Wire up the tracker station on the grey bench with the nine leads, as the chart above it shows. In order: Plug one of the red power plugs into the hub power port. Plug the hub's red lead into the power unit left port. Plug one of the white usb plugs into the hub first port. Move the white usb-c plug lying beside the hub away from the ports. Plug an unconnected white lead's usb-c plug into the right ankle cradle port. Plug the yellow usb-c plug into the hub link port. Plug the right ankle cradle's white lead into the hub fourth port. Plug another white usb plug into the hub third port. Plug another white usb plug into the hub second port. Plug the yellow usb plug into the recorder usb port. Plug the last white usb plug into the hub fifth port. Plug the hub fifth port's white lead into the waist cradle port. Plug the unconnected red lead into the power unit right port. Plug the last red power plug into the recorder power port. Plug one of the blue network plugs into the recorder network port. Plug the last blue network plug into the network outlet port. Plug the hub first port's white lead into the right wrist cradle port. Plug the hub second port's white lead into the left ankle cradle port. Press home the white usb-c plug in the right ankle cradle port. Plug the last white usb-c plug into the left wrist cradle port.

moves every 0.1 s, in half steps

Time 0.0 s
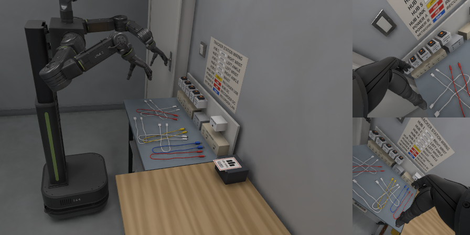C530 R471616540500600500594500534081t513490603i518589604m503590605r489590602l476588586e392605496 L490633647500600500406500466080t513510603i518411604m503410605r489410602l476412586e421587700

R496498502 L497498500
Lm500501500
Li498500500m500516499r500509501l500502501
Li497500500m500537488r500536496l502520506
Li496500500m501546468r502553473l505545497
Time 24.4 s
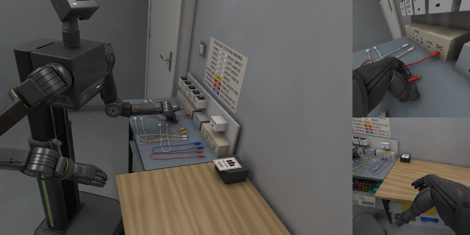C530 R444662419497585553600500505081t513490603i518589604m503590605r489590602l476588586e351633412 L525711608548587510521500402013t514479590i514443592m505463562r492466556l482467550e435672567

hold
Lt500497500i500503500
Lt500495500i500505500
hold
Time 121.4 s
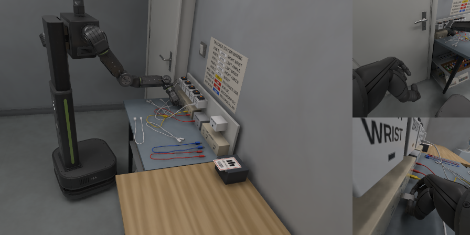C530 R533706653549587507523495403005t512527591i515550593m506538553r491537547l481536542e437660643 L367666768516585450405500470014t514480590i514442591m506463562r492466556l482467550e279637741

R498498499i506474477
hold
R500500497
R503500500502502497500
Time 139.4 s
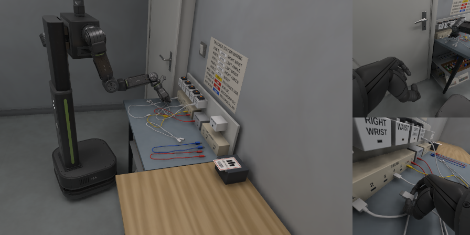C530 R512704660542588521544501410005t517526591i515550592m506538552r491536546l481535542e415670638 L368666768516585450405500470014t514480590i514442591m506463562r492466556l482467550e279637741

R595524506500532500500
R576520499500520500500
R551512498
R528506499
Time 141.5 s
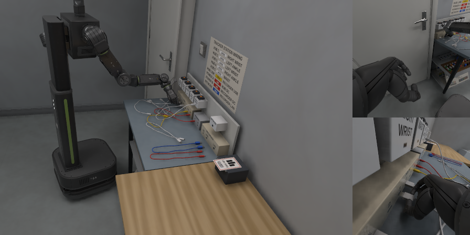C530 R528707662546588511529497404006t515526591i515550592m506538552r491537547l481535542e433661648 L368666768516585450405500470014t514480590i514442591m506463562r492466556l482467550e278637741

R510498500
hold
hold
Rt502513494i503486491
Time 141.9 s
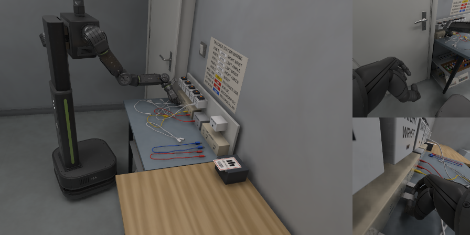C530 R529707662546588511529497404005t513526590i515550592m506538552r491537547l481535542e434661649 L367666768516585450405500470014t514480590i514442591m506463562r492466556l482467550e278637741

R503500500t503515493i504484489
Rt503517491i504482487
Rt504519490i505480486
Rt505524485i506477481
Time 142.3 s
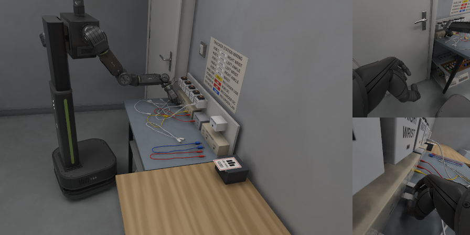C530 R530707662546588511529497404005t513526590i515550592m506538552r491537547l481535542e434661649 L367666768516585450405500470014t514480590i514442591m506463562r492466556l482467550e279637741

R500500500t505525484i506476479
R498500499
R497500498
hold
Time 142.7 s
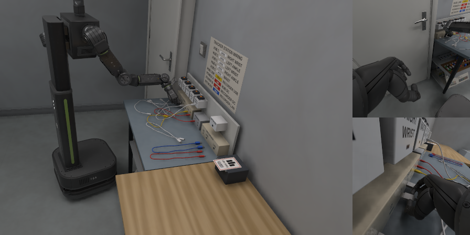C530 R529707662546588511529497404005t513526590i515550592m506538552r491537547l481535542e434661649 L368666768516585450405500470014t514480590i514442591m506463562r492466556l482467550e279637741

R501498498502502501500
R503498500500504500500t505522487i505478483
R504498501502506497500t504517491i504482487m500501499r500500499l500500499
R506498502502508494500t504515493i503484489m500500499
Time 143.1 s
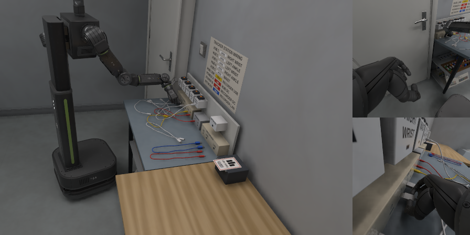C530 R529707662547588511527497404005t513526591i515550592m506538552r491537546l481535542e434660649 L367666768516585450405500470014t514480590i514442591m506463562r492466556l482467550e278637741

R510498503503510490500t504517491i504482487
R512498504504512488500t505520489i505480485m500500501r500500501l501500501
R511498506t506522487i505478482m500500501
Rt507524485i506476480
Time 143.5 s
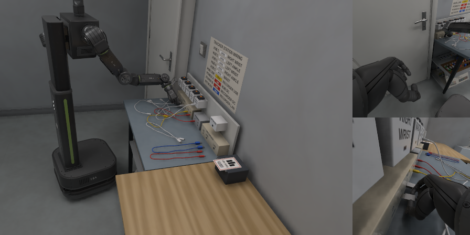C530 R530706662552585509522497402005t511527590i515550592m506538552r491537547l482535543e435660650 L367666768516585450405500470014t514480590i514442591m506463562r492466556l482467550e279637741

Rt508525484i506476479
hold
Rt507526483i506475479
hold
hold
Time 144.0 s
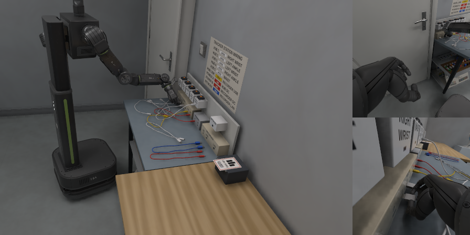C530 R530706663552585509521498402005t510527590i515551593m506538552r491537547l482535543e435660650 L367666768516585450405500470014t514480590i514442591m506463562r492466556l482467550e279637741

R503500500501492498500
R500500497501484498500
R494502495500484500500
R491502496
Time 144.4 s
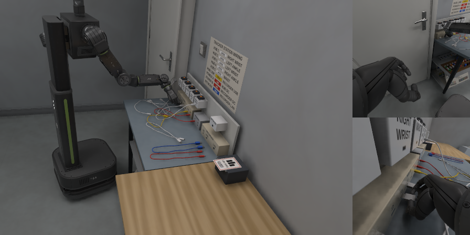C530 R530707663552585513528498404005t511527590i515550593m506538552r491537547l482535543e433661648 L368666768516585450405500470014t514480590i514442591m506463562r492466556l482467550e279637741

R488500496
R486500495t507523486i505477483
R488498493t506519489i504480487m500500499r500500499l500500499
R491498496t505514493i503484491
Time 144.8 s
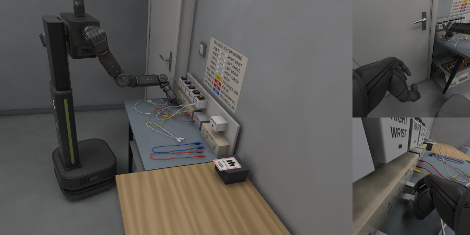C530 R528707662551585513529498404005t512527591i515550593m506538552r491537547l482535542e431663647 L368666768516585450405500470014t514480590i514442591m506463562r492466556l482467550e279637741

hold
R497500498
hold
hold
hold
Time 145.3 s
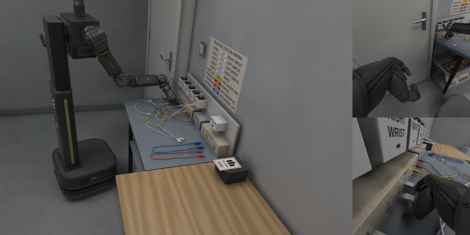C530 R528707662551585513529498404006t513526591i515550593m506538552r492536546l482535542e430663647 L368666768516585450405500470014t514480590i514442591m506463562r492466556l482467550e279637741

hold
R498498496
hold
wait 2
R501498498498502499500
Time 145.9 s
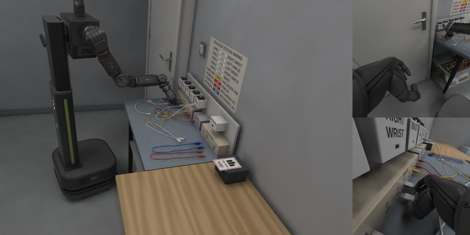C530 R528706662551585513529498404006t513526591i515550593m506538552r492536546l482535542e430663647 L368666768516585450405500470014t514480590i514442591m506463562r492466556l482467550e278637741

R503496500497502498500
R506496502497502498500t503515493i503486492m500500501r500500501l500500501
R508498503t503514493
R509498502
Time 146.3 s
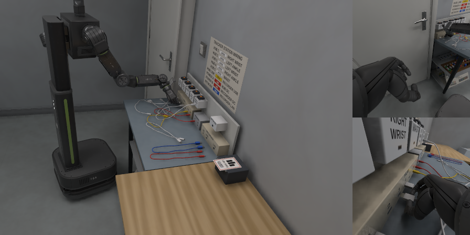C530 R529706662552584511528496404006t513526591i515549593m506538552r492536547l481535543e431663648 L368666768516585450405500470014t514480590i514442591m506463562r492466556l482467550e278637741

R509498502
R509498502
R509498502
hold
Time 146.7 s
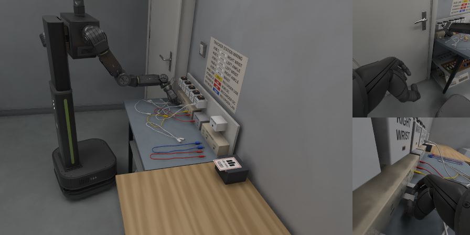C530 R530706662552584511527496404006t513526591i515549593m506538552r492536547l481535543e432662648 L367666768516585450405500470014t514480590i514442591m506463562r492466556l482467550e278637741

Rt502515493i503486491
Rt503517491i504484489
Rt503519490i504482488
Rt504521488i505480486
Rt504523486i505478483
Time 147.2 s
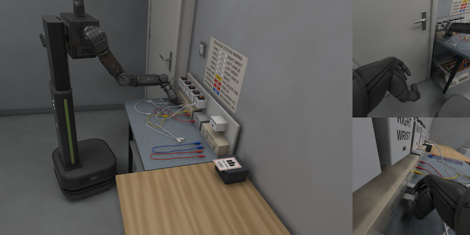C530 R530706662552585511527496404006t513526591i515550593m506538552r492536547l481535543e432662648 L368666768516585450405500470014t514480590i514442591m506463562r492466556l482467550e279637741

R503500500500502500500t505527481i506475478
R506500502501506496500t506529479i507473476
R506500505503510490500
R510500507504514485500t506529479i507473475
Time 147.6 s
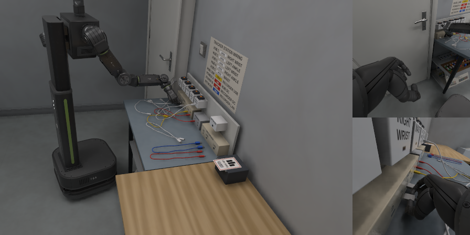C530 R530706662553584510526495403005t512527591i515550593m506538552r492536547l481535543e433661649 L367666768516585450405500470014t514480590i514442591m506463562r492466556l482467550e279637741

R514500508504516481500
R516500509507518478500
R518500509505518476500
R521498508504514481500
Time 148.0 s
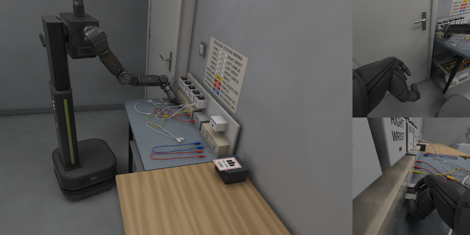C530 R531706663563577507516496401003t509530589i515553594m506538552r492537547l481535543e434660651 L367666768516585450405500470014t514480590i514442591m506463562r492466556l482467550e279637741

R524498508501510488500
hold
hold
hold
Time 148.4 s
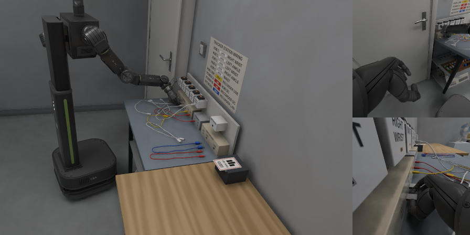C530 R533706664567574504511495401003t508530589i514553594m506538552r492537547l481535543e437658653 L367666768516585450405500470014t514480590i514442591m506463562r492466556l482467550e278637741

hold
hold
R507498498501490498500
R499498494501480498500
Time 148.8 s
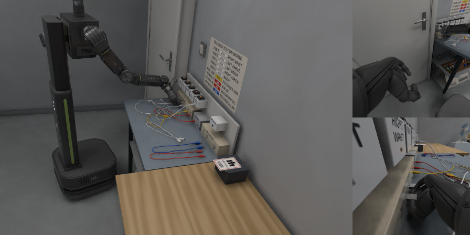C530 R533706664567574504511496401003t508530589i514553594m506538552r492537547l481535543e436658652 L367666768516585450405500470014t514480590i514442591m506463562r492466556l482467550e278637741

R498498493501476498500
R495498494500480500500
R496498495500486500500
hold
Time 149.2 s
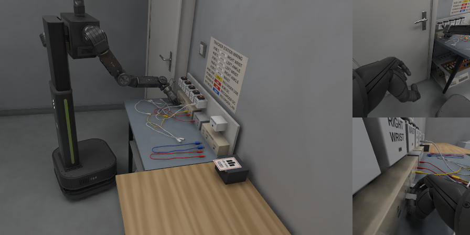C530 R533706664566574512522496403003t510530590i515553594m506538552r492536547l481535543e432662649 L368666768516585450405500470014t514480590i514442591m506463562r492466556l482467550e279637741

hold
hold
hold
Rt509526481i507471476
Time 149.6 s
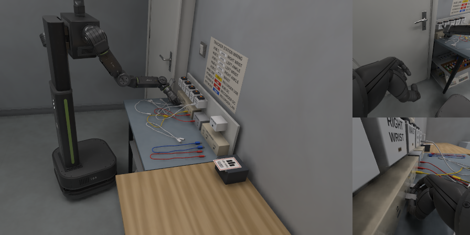C530 R533706664566574513523496403003t510530590i515553594m506538552r492536547l481535543e432662648 L368666768516585450405500470014t514480590i514442591m506463562r492466556l482467550e279637741

Rt507519488i505476482m500499502r500500501l500500501
Rt505505497i502491493m500499505r500499503l501498504
Rt504493500i499504497m500498507r500498507l501498504
Rt504491501i499507498m500500505r500498505l501498506
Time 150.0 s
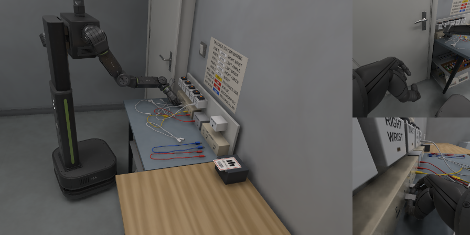C530 R532706663566574513523496403007t513526590i515554591m506536558r492535552l482533547e431662648 L368666768516585450405500470014t514480590i514442591m506463562r492466556l482467550e278637741

Rt502491501i498508499m500500505l500499505
Rt500496500i499504500r500500504l500499502
Rr500500504l500500501
Rt500501500i500499501r500500504
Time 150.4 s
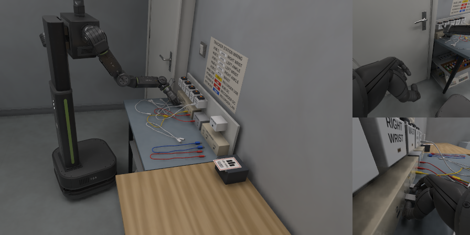C530 R532706664566574513523496403016t514520590i514559591m506537562r492534555l482532550e431662648 L367666768516585450405500470014t514480590i514442591m506463562r492466556l482467550e278637741

Rr500500503
Ri500499500
hold
hold
R497496498r499500500
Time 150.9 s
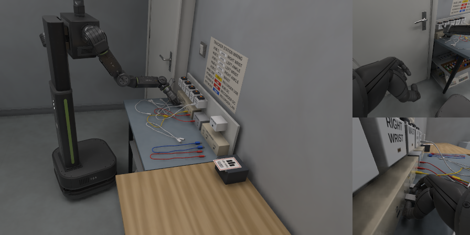C530 R532706664566574513523496403014t514520591i514558591m506537562r492534558l482533550e431662648 L367666768516585450405500470014t514480590i514442591m506463562r492466556l482467550e278637741

R492488494
R479468492r500500499
R465446486t499497500i499503500
R444424481t499491500i499509500r500500498
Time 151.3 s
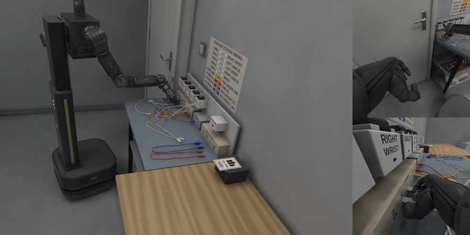C530 R529701662566574513524496403017t514519591i514560591m506537562r492534557l482533550e428664647 L368666768516585450405500470014t514480590i514442591m506463562r492466556l482467550e278637741

R430410477t499487502i499513503e433532472
R431418478t499485508i499516509r500500499
R443434480t499486512i499517513
R465460486t500484510i500516508
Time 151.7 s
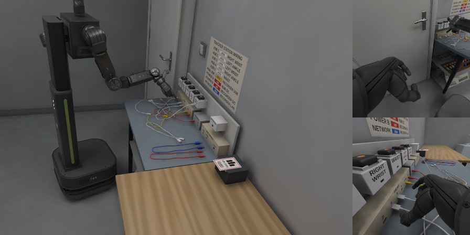C530 R519689659566574513524496403047t513500602i512583604m506537562r492534556l482533550e419669643 L367666768516585450405500470014t514480590i514442591m506463562r492466556l482467550e279637741

Rt501488505
R492492497t500493500i501503499
Rt499497499
hold
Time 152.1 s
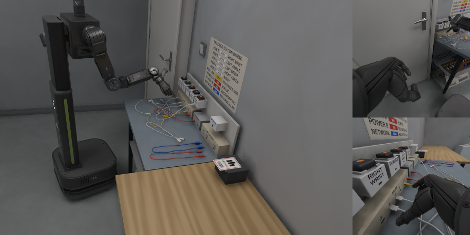C530 R518688659566574513524496403058t513491603i513586605m506537562r492534556l482533550e417669642 L368666768516585450405500470014t514480590i514442591m506463562r492466556l482467550e279637741

hold
Rt500499500
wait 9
R482498491t500505501i499495500
R461496486500498500500t500510501i499490500
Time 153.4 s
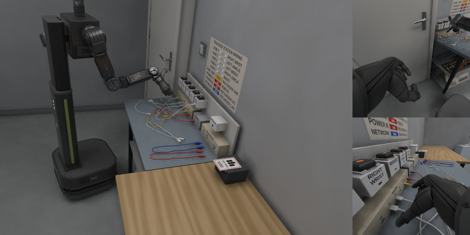C530 R518688659566574513523496403059t512490603i513585605m506537562r492534556l482533550e417669642 L368666768516585450405500470014t514480590i514442591m506463562r492466556l482467550e279637741

R432494477500488500500t500511501i500490500
R416492472500476500500t500513500
R420494470500454503500t500512500i500493499e415518404
R436498475500434503500t500512500i500490500e431508368
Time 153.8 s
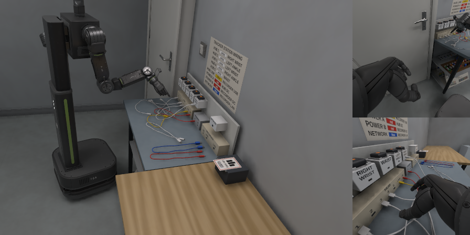C530 R507687656564574520533496406035t513506604i513572606m506537562r492534556l482533550e405672635 L367666768516585450405500470014t514480590i514442591m506463562r492466556l482467550e279637741

R452502481499418504500t500511500i500489500e458492336
R461504488498410503500t500509500i500495500e479474324
R468504493498408503500t500499500e500456320
R471504498499406504500t501510498i502485497m500500499r500500499l500500499
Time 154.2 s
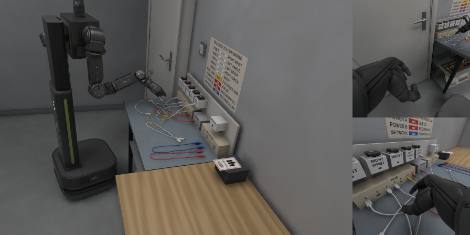C530 R500687654548576543570496429021t513516605i512563605m506537562r492534556l482533550e400670610 L367666768516585450405500470014t514480590i514442591m506463562r492466556l482467550e279637741

R474506501499406504500t500501500i500497500m499500500r500501500l501500500
R478508503496406505500t501508499i501493499
R481510508496406505500t500499501i499505501m500500501r500500501
R483512512496406505500r500499500e614362368
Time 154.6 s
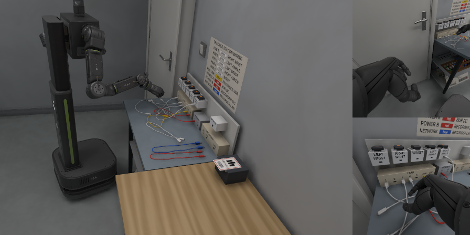C530 R495689656521578559596497471012t513522604i514555605m505536562r492534556l483533550e407658586 L367666768516585450405500470014t514480590i514442591m506463562r492466556l482467550e279637741

R486512515498406503500e639342392
R488512516498410503500r500500499e659326424
R493510510496424502500
R496508502496438502500
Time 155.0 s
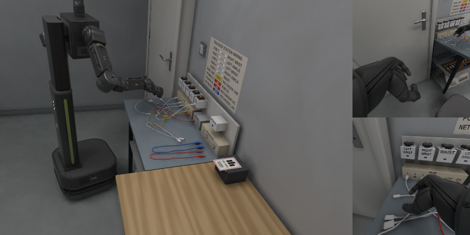C530 R491691660489579561598498520016t513519605i513559605m505537563r492534555l483533550e429636572 L368666768516585450405500470014t514480590i514442591m506463562r492466556l482467550e279637741

R500508497497450500500e605388506
R502508494496456499500e576422515
R506510499494452498500
R500514513495440496500
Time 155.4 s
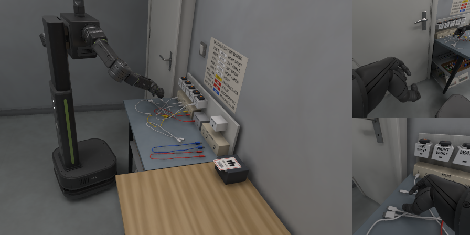C530 R490694660474580554589500545016t513519605i513559605m505537563r492534555l483533550e443622574 L368666768516585450405500470014t514480590i514442591m506463562r492466556l482467550e279637741

R495514524498436499500
R488510529501442498500
R490506520501460498500
hold
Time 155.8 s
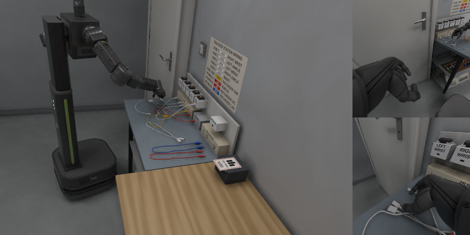C530 R488696664459581542572500569016t513519605i513559605m505537563r492534555l483533550e443631580 L368666768516585450405500470014t514480590i514442591m506463562r492466556l482467550e279637741

R496500505501490498500
hold
hold
hold
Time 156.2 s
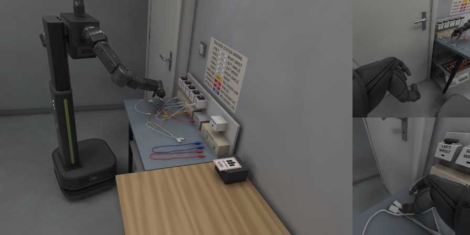C530 R488696664458581541569499573016t513519605i513559605m505537563r492534555l483533550e444632581 L368666768516585450405500470014t514480590i514442591m506463562r492466556l482467550e279637741

R487504508t500503500i500499500
R470510517500502500500t500507500i500495500
R443520532499504502500
R424530545499506502500i500495500
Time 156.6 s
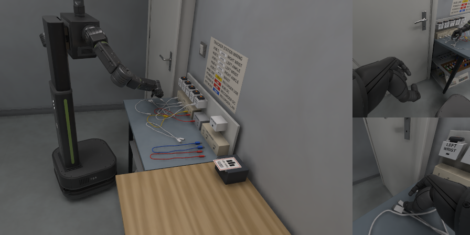C530 R483698667458581541570500572008t513525605i513555605m505537563r492534555l483533550e443632580 L368666768516585450405500470014t514480590i514442591m506463562r492466556l482467550e279637741

R421540548499506502500t500510497i501490497m500500499r500500499l500500499
R429544544t499500500i500498500m499500500r500500501l499500500
R450544530r500500501
R470540517t500496501
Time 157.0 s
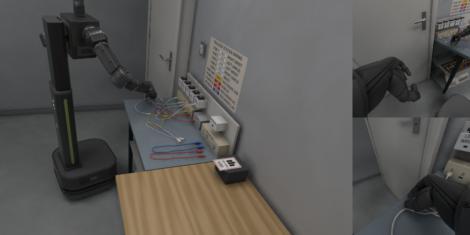C530 R474704673459581542571500570004t512528604i513551605m505537562r492534556l482533550e442635582 L368666768516585450405500470014t514480590i514442591m506463562r492466556l482467550e279637741

R485530506l501500500
R494520501
R501510496r500500499
R508504489
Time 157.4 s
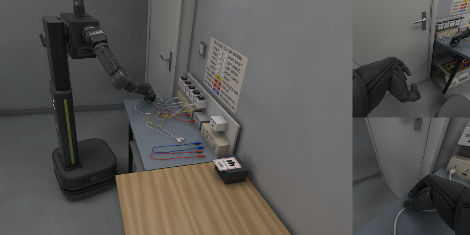C530 R472708674458581542571500570005t514526605i513552605m505537563r492534556l482533550e441638583 L368666768516585450405500470014t514480590i514442591m506463562r492466556l482467550e279637741

R513502482
R517502478t498497500i499503500
R514502481t498496500i499504500
hold
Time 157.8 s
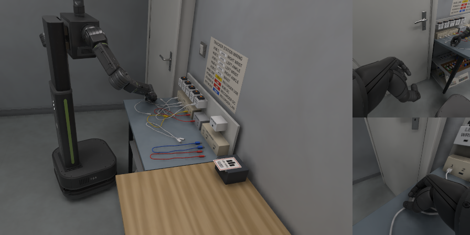C530 R474708671459581542571500570008t514524604i513553605m505537563r492534555l482533550e441637582 L367666768516585450405500470014t514480590i514442591m506463562r492466556l482467550e279637741

R508502493t498494500i500507500
R507502498i499506500
R508502499t497492500i499509500
R508502499t497493500i499508500
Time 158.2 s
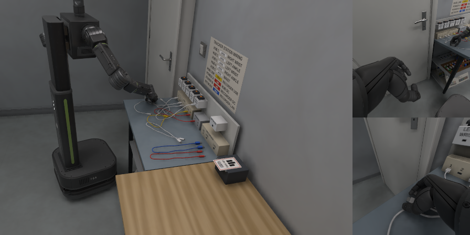C530 R476708671458581542571500570016t514519604i513559605m505537563r492534555l482533550e441638583 L367666768516585450405500470014t514480590i514442591m506463562r492466556l482467550e279637741

R509502494
R510502487t498499500i500501500m501500500
R512502481t499509498i500493499m501500499
R514500478t501528492i503475493m500500497r500500498l500500498
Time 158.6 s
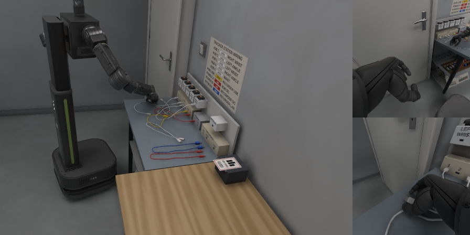C530 R477708669459581542571500570013t514522603i513558604m505537562r492534555l482533550e440638582 L367666768516585450405500470014t514480590i514442591m506463562r492466556l482467550e279637741

R514500478t504541480i506462481
R514500481t505537478i507466479m500500497r500500497l501500498
Rt504530484i505471485m500500497l501500498
Rt502523490i504477490r500500498
